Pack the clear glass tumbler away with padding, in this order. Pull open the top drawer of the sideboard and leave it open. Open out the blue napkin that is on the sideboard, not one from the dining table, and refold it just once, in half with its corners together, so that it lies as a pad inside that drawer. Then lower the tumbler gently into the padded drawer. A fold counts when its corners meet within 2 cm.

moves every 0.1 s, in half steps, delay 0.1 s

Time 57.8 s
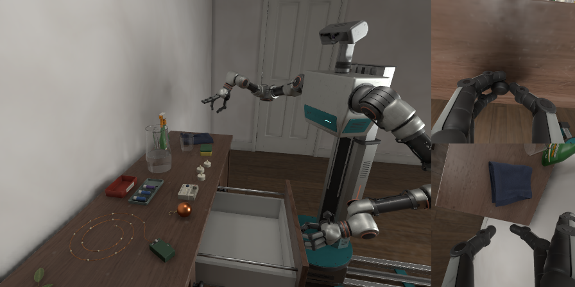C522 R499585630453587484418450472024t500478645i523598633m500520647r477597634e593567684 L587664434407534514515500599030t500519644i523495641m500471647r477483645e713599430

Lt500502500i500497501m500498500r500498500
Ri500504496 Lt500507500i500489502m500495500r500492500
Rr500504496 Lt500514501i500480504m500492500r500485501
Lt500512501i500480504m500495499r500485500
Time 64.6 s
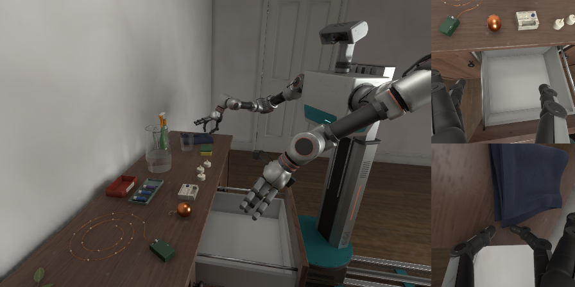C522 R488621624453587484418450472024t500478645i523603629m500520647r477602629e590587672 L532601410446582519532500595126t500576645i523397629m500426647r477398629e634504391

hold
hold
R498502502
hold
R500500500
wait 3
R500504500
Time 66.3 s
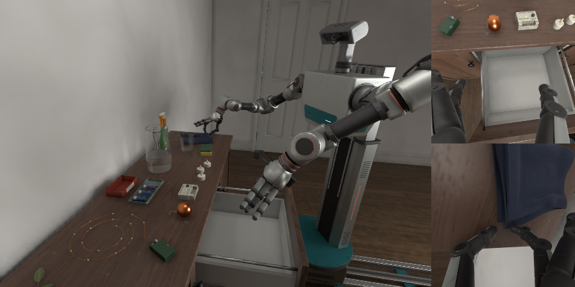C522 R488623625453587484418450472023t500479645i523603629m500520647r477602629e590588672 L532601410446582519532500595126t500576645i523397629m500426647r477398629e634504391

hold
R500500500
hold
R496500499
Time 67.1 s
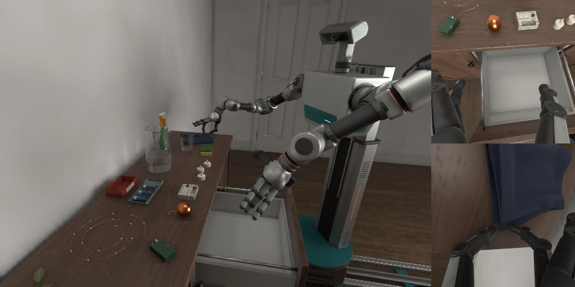C522 R485623624453587484418450472024t500478645i523603629m500520647r477602629e588589670 L532601410446582519532500595126t500576645i523397629m500426647r477398629e634504391

R483500494
R487500496
R495500497
hold
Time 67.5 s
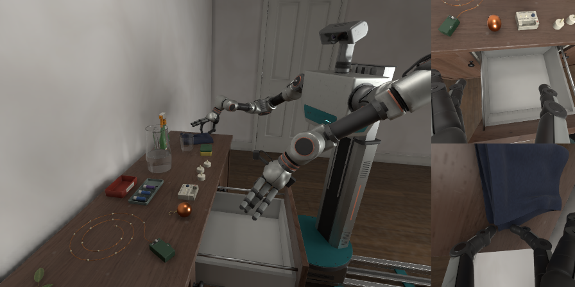C522 R482623623453587484418450472024t500478645i523603629m500520647r477602629e586589668 L532601410446582519532500595126t500576645i523397629m500426647r477398629e634504391

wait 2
Rt500505500m500495500
R502502502
R502504502t500505500m500495500
R502504502t500505500m500495500
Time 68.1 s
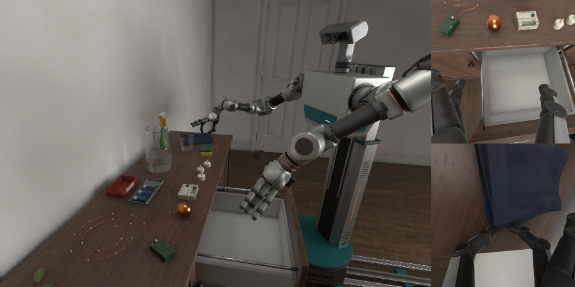C522 R483623623453587484418450472018t500481645i523603629m500517647r477602629e586590668 L532601410446582519532500595126t500576645i523397629m500426647r477398629e634504391

Rt500505500m500495500
R502502502t500505500m500494500
R502504502500498500500t500505500m500494500
R502504502t500505500m500494500
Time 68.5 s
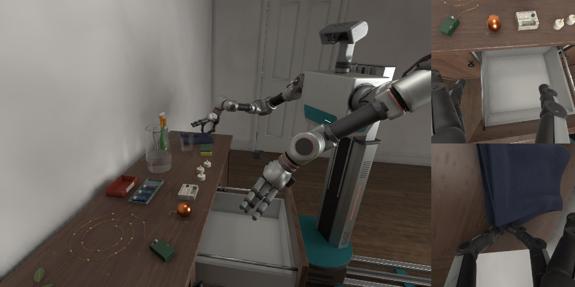C522 R483624623453587484418450472009t500486645i523603629m500512647r477602629e587590669 L532601410445582519532500595126t500576645i523397629m500426647r477398629e634504391

Rt500505500m500493499
Rt500506500m500492499
Rt500507499m500496498
Rt500508497i500499501m500487495
Rt500520489i500495505m500468482r500497503
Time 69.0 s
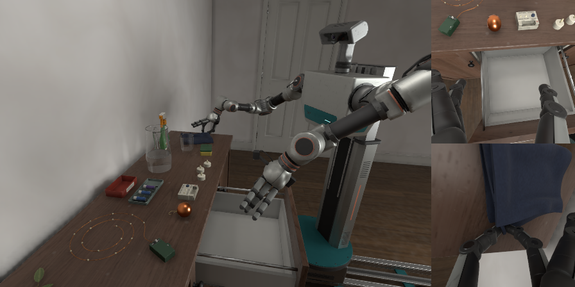C522 R483625623453587483418450471003t500490646i523603629m500511649r477602629e587590669 L532601410445582519532500595126t500576645i523397629m500426647r477398629e634504391

Rt500530481i500494505m500454467r500494505
Rt500533478i500494505m500452461r500494505
Ri500494505r500494505
Ri500494505r500494505
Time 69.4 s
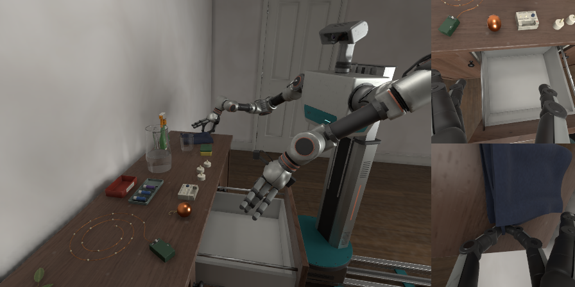C522 R483624623453587484418450471000t500491646i523597634m500509648r477597634e587590669 L532601410445582519532500595126t500576645i523397629m500426647r477398629e634504391

Ri500493505r500494505
Rr500494504
hold
Ri500496503
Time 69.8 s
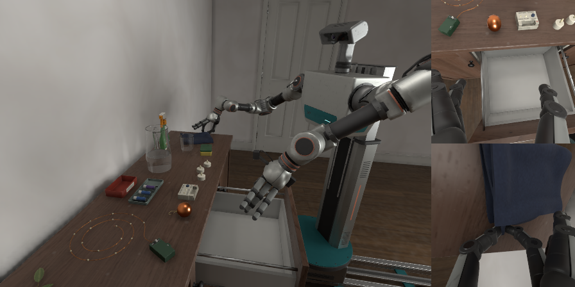C522 R483624623453587484418450471000t500491646i523589639m500509648r477587641e587590669 L532601410445582519532500595126t500576645i523397629m500426647r477398629e634504391

Ri500495503
Ri500496502r500503498
Ri500499500
Ri500499501
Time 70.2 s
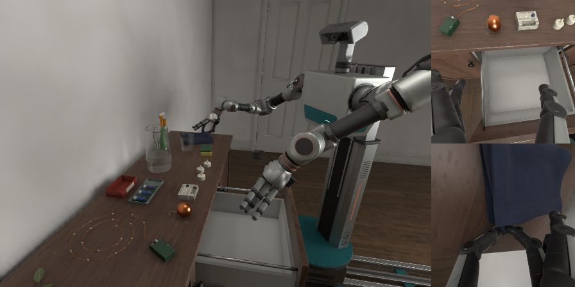C522 R483624623453587484418450471000t500491646i523585642m500509648r477585642e587590669 L532601410445582519532500595126t500576645i523397629m500426647r477398629e634504391

Ri500496502
Ri500497502
Ri500501499
Ri500500499
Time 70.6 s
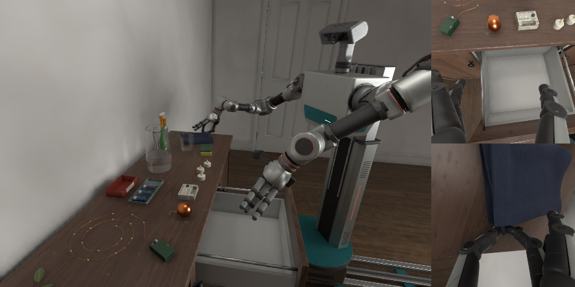C522 R483625623453587483418450472000t500491646i523583644m500508648r477585642e587590669 L532601410446582519532500595126t500576645i523397629m500426647r477398629e634504391

Ri500500499
Ri500498501 Lt500499500m500501500
R502486500i500495502 Lt500494500m500507500
R502466500502498500500 Lt500488500m500512500
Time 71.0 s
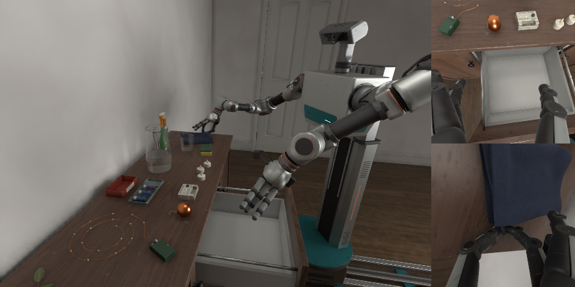C522 R483623623453587483418450471000t500491646i523582643m500508648r477586642e587589669 L532601410446582519532500595126t500574645i523397629m500428647r477398629e634504391

R500454500504490501500 Lt500488500m500511500
R500456498507482503500 Lt500490500m500511500
R500460498508476503500 Lt500492500m500511500
R502464500510472503500 Lt500494500m500511500
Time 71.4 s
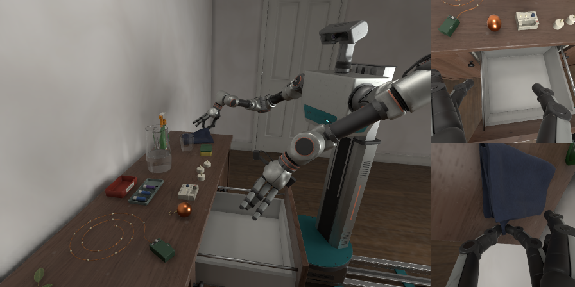C522 R484615623453586482422450462000t500491646i523578645m500508647r477586642e585586671 L532601410445582519532500595103t500562645i523397629m500441647r477398629e634504391

R502466498510468503500 Lt500494499m500511499
R502468498510466503500 Lt500494499m500511499
R500468498513466504500 Lt500493500m500512500
R500466498513466504500 Lt500492500m500513500
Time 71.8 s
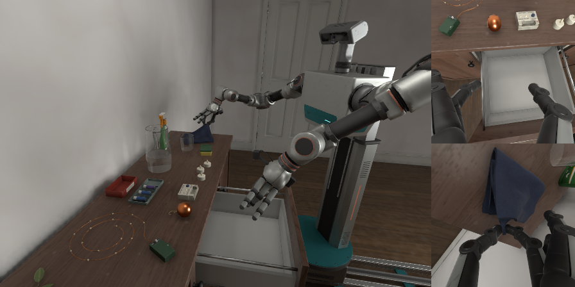C522 R484607622456587479438453438000t500491646i523578645m500508647r477586642e583578674 L532601410446582519532500595080t500554645i523397629m500456646r477398629e634504391

R502466498511466504500 Lt500491500m500512500
R502468498511466504500 Lt500491500m500512500
R502468500513466504500 Lt500491500m500512500
R502466500513466504500 Lt500491500m500512500
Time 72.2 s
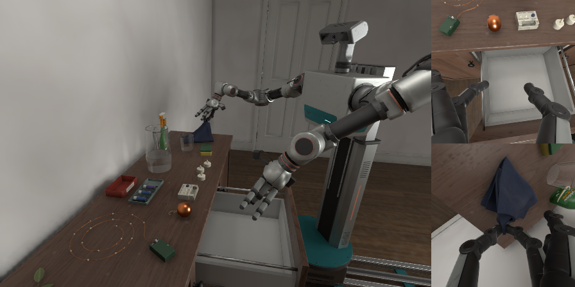C522 R484600622458587476455457422000t500491646i523578645m500508647r477586642e582574675 L532601410446582519532500595060t500546645i523397629m500469646r477398629e634504391

R500462498511466504500 Lt500491500m500512500
R500460498511466504500 Lt500489500m500505500
R502458498509466507500 Lt500488500m500505500
R502456498509466507500 Lt500488500m500502500
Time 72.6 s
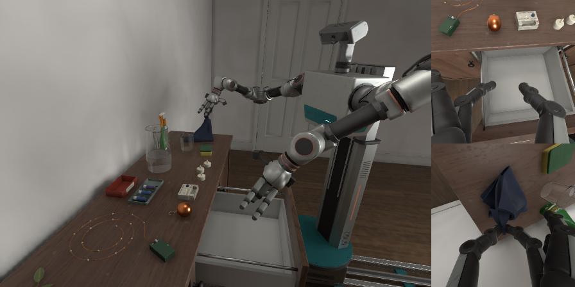C522 R485591621461588472482463409000t500491646i523578645m500508647r477586642e579569675 L532601410446582519532500595037t500534645i523397629m500480646r477398629e634504391

R502456500509466509500 Lt500487499
R500456498509466509500 Lt500498499m500502499
R500456498509466507500 Lt500491497i500502502m500515495r500503502
R502458498509466507500 Lt500497500i500501500m500500501r500500499
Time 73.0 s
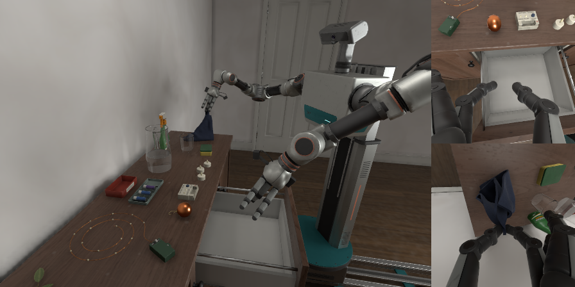C522 R485582621463588469506469405000t500491646i523578645m500508647r477586642e577566675 L532601410445582519532500595026t500526645i523397629m500482646r477398629e634504391

R502456498509466507500 Lt500496500m500497501r500499499
R502456498509466507500 Lt500498501i500499499
R501450496509466509500 Lt500498500m500502499r500499500
R503442493508466511500 Lt500490497i500499499m500517493r500504503
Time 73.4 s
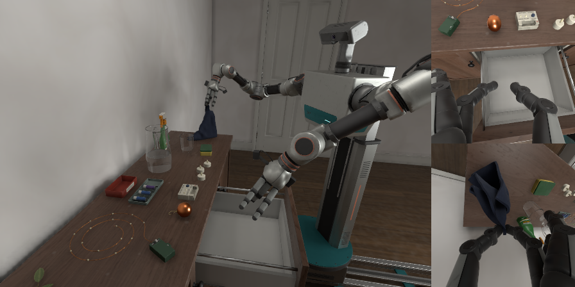C522 R485571620467588466535478409000t500491645i523578645m500508647r477586642e572561673 L532601410446582519532500595021t500521644i523401632m500483646r477397629e634504391

R507432493506466511500 Lt500498500i500497497m500499500r500500501
R508422489504466512500 Lt500500501i500496496m500494502
R508414487502466512500 Li500496496
R508412487500468514500
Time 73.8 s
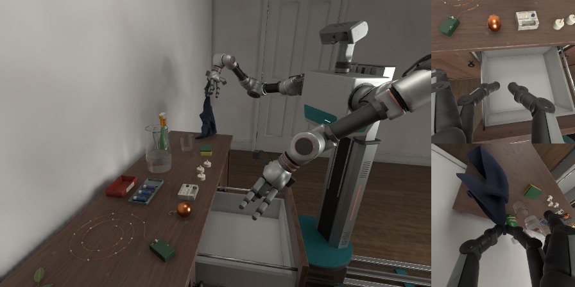C522 R487554618468586460559485421000t500491645i523578645m500508647r477586642e567556671 L532601410446582519532500595018t500519644i523401632m500484646r477398630e634504391

R507434491499476510500e487472494
R503472495e496480501
R500488500498498502500e500492502
Rt500528481
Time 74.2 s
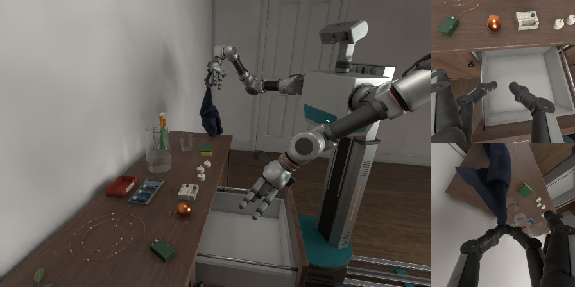C522 R488546617469585457568488428000t500495644i523578645m500507647r477586642e565552670 L532601410446582519532500595020t500520645i523402633m500482647r477398629e634504391

hold
hold
hold
R498502502 L498500502
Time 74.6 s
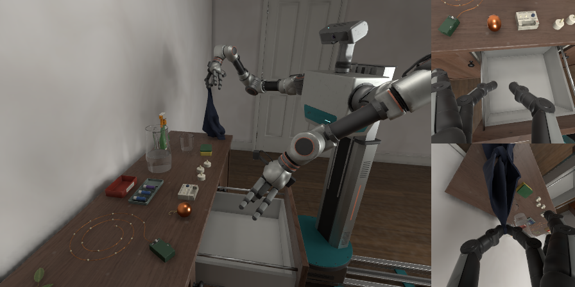C522 R488546617469584456568488428000t500495644i523578645m500507647r477586642e566552670 L532601410446582519532500595020t500520645i523402633m500482647r477398629e634504391

hold
hold
Li500496496
hold
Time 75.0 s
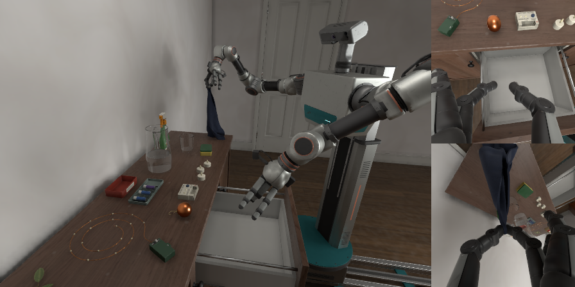C522 R488546617469584456568488428000t500495644i523578645m500507647r477586642e566552670 L532601410446582519532500595020t500520645i523402633m500482647r477398629e634504391

hold
R505462493501486506500e491480495
R508424489502472512500e485456492 Li500496496
R512410484500466514500e485438494 Li500494494
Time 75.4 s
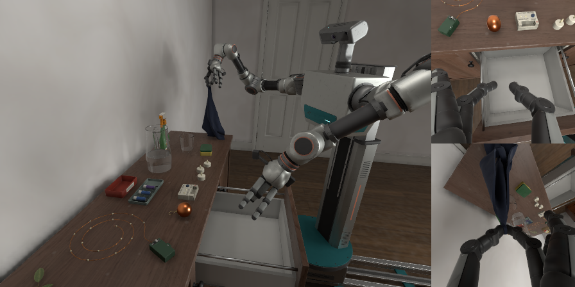C522 R489538616469583454576492435000t500495644i523578645m500507647r477586642e564548669 L532601410446582519532500595020t500520645i523402633m500482647r477398629e634504391

R510412484500466512500e485436492
R508410487500466512500e488432488
R510412486500466514500e488432486 Li500496496
R510412486500466514500e491434483
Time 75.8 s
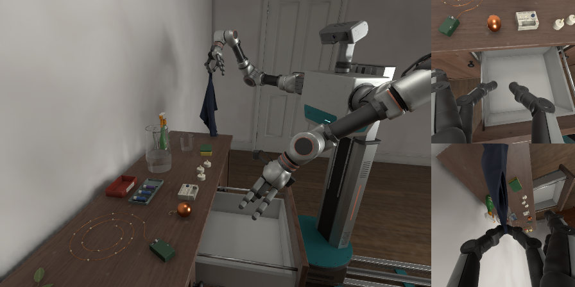C522 R491518612474581447590500457000t500495643i523578645m500507647r477587642e561533667 L532601410446582519532500595020t500520645i523401632m500482647r477398629e634504391

R512414484500466514500e493434481
R514424474500466514500e493440479
R519440461500468514500e493450481
R524464444500468514500e494474485 Li500496496
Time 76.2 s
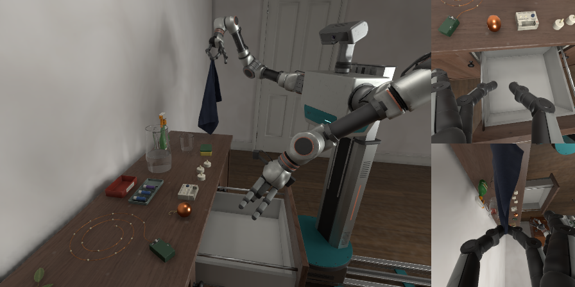C522 R494503607480579442597509479000t500495643i523578645m500507647r477587642e560522663 L532601410446582519532500595020t500520645i523402633m500482647r477398629e634504391

R532482429498466514500
R537494418496466515500
R538500414496466513500
R538502412496466513500 Li500496496
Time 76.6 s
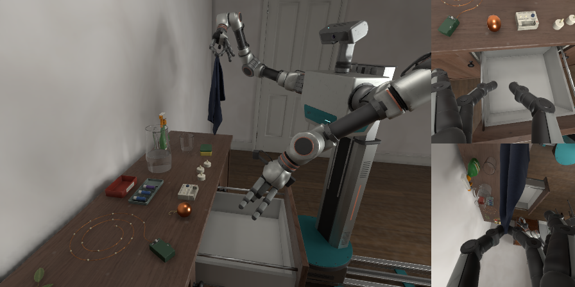C522 R501500591487576436598520503000t500495644i523578645m500507647r477587642e557520660 L532601410446582519532500595020t500520645i523402633m500482647r477398629e634504391

R540504411498466512500e480502475
R540504411498466512500e480500471
R540502411496466513500e477502467
R539504409496466513500e474504461 Li500496496
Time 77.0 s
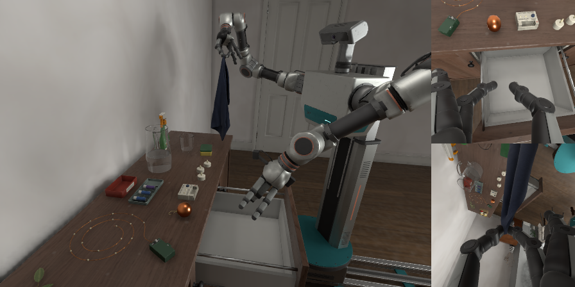C522 R512500569497574433590531530000t500495644i523578645m500507647r477587642e551521652 L532601410446582519532500595020t500520645i523402633m500482647r477398629e634504391

R537508410496466513500e471506456
R539516409496466511500e471508452
R541524407496468511500e473512453
R539528407496470511500e475516453 Li500496496
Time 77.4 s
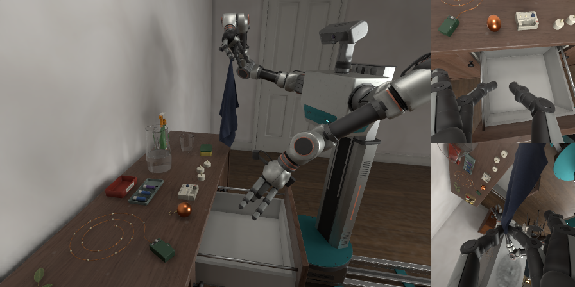C522 R521503549508572431577540550000t500495643i523578645m500507647r477587642e545522642 L532601410446582519532500595020t500520645i523402633m500482647r477398629e634504391

R539530405495468509500e471520442
R541530405493468509500e470526434
R541532405494470511500e471528427
R541532405496470511500e477520429 Li500496496
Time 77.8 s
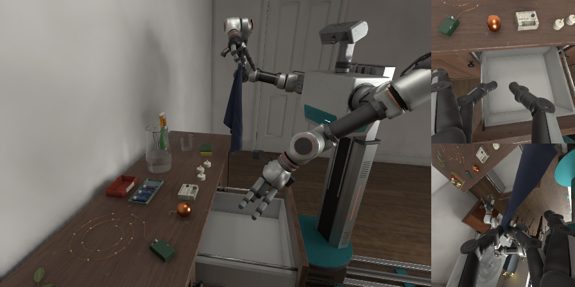C522 R530510528518571432560547565000t500495643i523578645m500507647r477587642e539527628 L532601410446582519532500595020t500520645i523403634m500482647r477398629e634504391

R540528411495472509500
R524516446497482507500
R508506483
R500500502 L500498502i500496497
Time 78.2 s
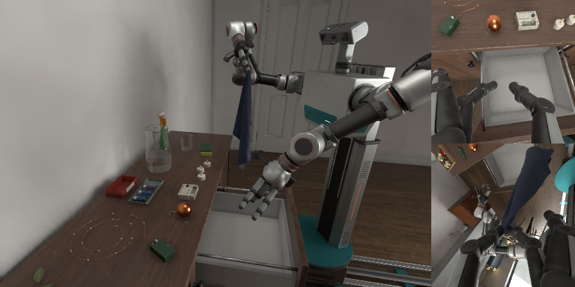C522 R535514515524571434548551572000t500495643i523578645m500507647r477587642e537529618 L532601410446582519532500595020t500520645i523403634m500482647r477398629e634504392

hold
hold
Li500496496
L500502498
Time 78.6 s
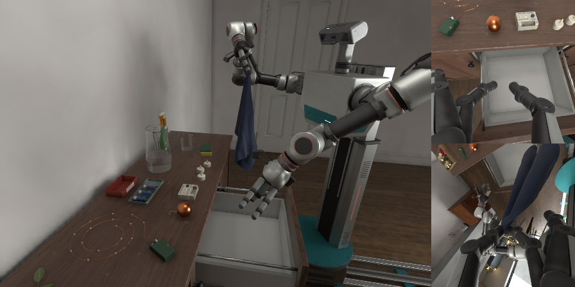C522 R535514516524571433548551572000t500495643i523578645m500507647r477587642e537529618 L532601410445582519532500595020t500520645i523401632m500482647r477398629e634504392

R500498500 L500502498i500496497
R500498500 Li500498498
Li500496496
Li500498498
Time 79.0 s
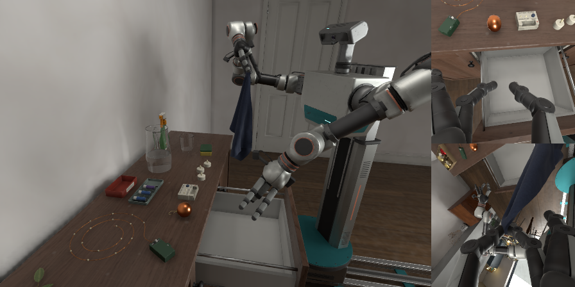C522 R535514516524571433548551571000t500495643i523578645m500507647r477587642e537529618 L532601410445582519532500595020t500520645i523399630m500482647r477398629e634504392

hold
hold
B502499505
B507497518
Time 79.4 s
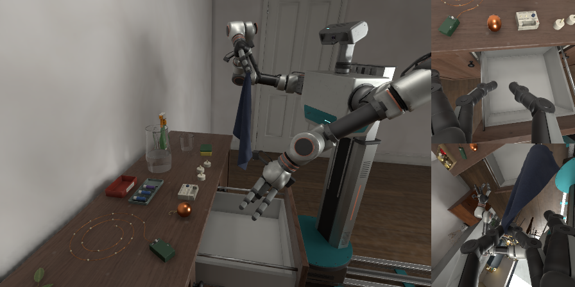C522 R535514516524571433548551572000t500495643i523578645m500507647r477587642e537529618 L532601409445582519532500595020t500520645i523397629m500482647r477398629e634504392

B514495536
B519492551
B522489560
B524488564
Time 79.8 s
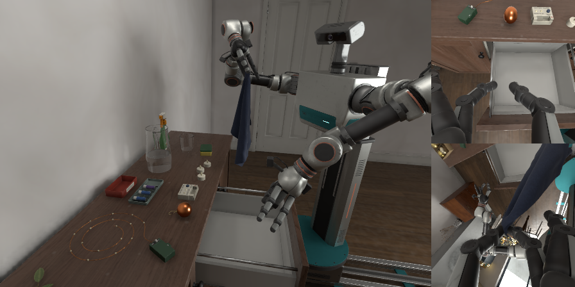C522 R532514499534571438537551578000t500495643i523578645m500507647r477587642e519529600 L544602394443582511518500598020t500520645i523397629m500482647r477398629e647504391

B522487563
B518487555
B514490542
B509494526
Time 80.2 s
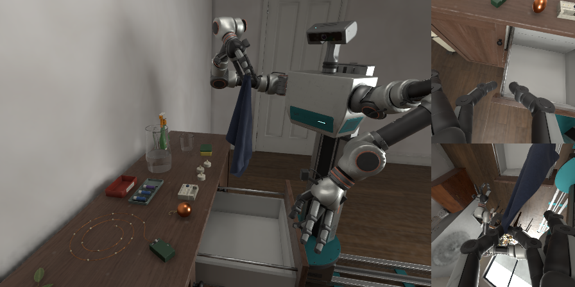C522 R531514483543571444525551583000t500495643i523578645m500507647r477587642e504529583 L560601381442582502503500600020t500520645i523397629m500482647r477398629e661504393

hold
hold
hold
hold
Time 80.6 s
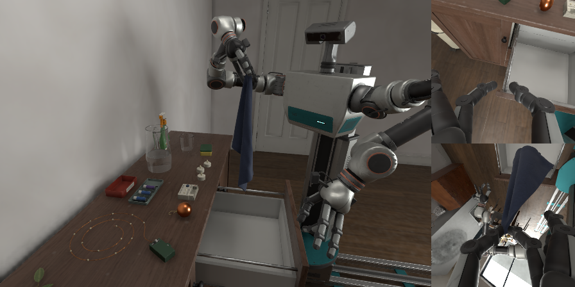C522 R532514480544571445522551583000t500495643i523578645m500507647r477587642e500529577 L563601379442582500500500600020t500520645i523397629m500482647r477398629e665504394

hold
hold
hold
hold
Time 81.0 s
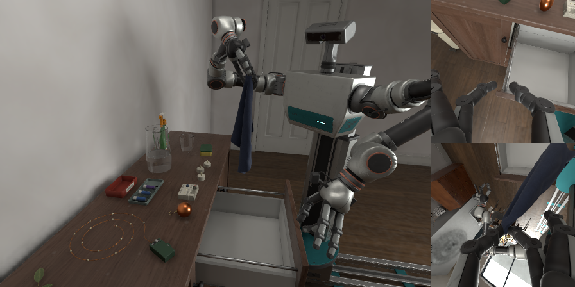C522 R531514480544571445522551583000t500495643i523578645m500507647r477587642e500529577 L563601378442582500500500600020t500520645i523397629m500482647r477398629e665504394

hold
hold
hold
hold
